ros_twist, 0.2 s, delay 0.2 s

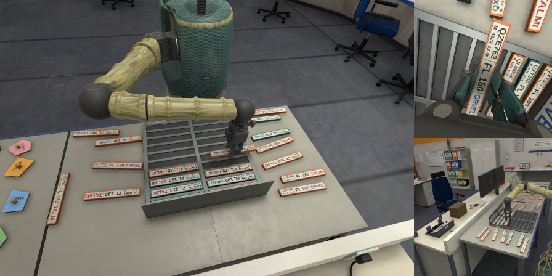R 620 18 74, 0 0 -100, 100 0 0, 29. Base. Camera 1127 -272 817, -61 20 -77, 25 97 5

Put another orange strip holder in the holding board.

twist: {linear: {x: 0.023, y: -0.045, z: -0.029}, angular: {x: -0.03, y: 0.00, z: -0.02}}
gripper: {position: 0.020}
cmd_vel: {linear: {x: 0.000, y: 0.000}, angular: {z: 0.00}}
